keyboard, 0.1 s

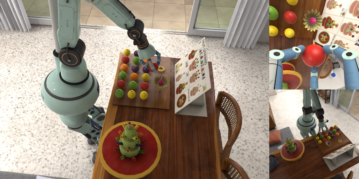R 107 933 934, 39 92 -5, 85 -37 -36, 45, tips 0 -31 146, 26 15 146, -26 15 146. Base. Camera 1997, 0 77 64, 100 -1 0

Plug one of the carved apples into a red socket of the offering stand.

> a13 r4 s25 i2 e3 x15
